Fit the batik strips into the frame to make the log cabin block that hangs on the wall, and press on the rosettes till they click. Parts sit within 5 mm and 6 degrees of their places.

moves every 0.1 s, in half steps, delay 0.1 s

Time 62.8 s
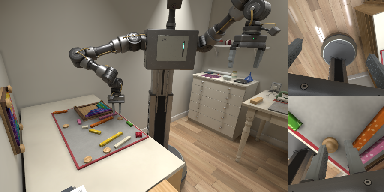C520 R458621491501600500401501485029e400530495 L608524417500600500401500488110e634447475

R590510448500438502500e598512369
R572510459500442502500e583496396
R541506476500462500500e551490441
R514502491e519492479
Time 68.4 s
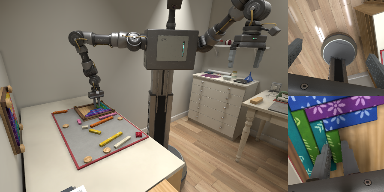C520 R408629535500600500421500438018e387500528 L608524417500600500401500488110e634447475

hold
hold
R500500500500500500530
hold
hold
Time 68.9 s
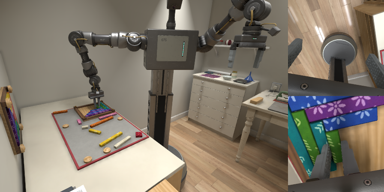C520 R408630535500600500421500438018e387500528 L608524417500600500401500488110e634447475

hold
hold
hold
R504484496
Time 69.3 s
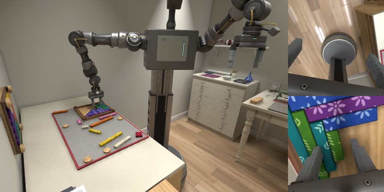C520 R408630535500600500421500438048e387500528 L608524417500600500401500488110e634447475

R512458489500502500500
R529450473500506500500
R552462449500510500500
R569482431500514500500
